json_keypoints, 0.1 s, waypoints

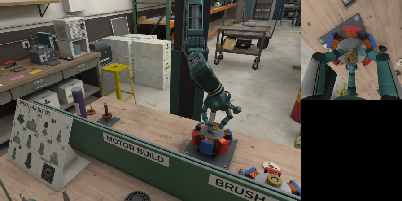R 514 107 897, 0 -1 -100, 19 -98 1, 46, tips 0 -31 152, 27 16 153, -27 16 153. Base. Camera 1219 -12 1383, -87 -17 -47, -17 98 -3
{"arm": {"points": [514.0, 108.4, 1017.4, 508.1, 140.0, 897.1, 520.6, 74.9, 897.7], "thumb": [0.0, -31.5, 152.5], "index": [27.0, 15.6, 152.8], "middle": [-27.4, 15.8, 152.6]}, "base": [0.0, 0.0, 0.000]}

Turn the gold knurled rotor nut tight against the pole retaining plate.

{"arm": {"points": [514.6, 108.5, 1017.3, 496.8, 130.2, 897.1, 534.1, 85.5, 897.6], "thumb": [0.0, -26.5, 152.5], "index": [22.1, 12.6, 152.8], "middle": [-22.4, 12.8, 152.6]}, "base": [0.2, 0.0, 0.000]}
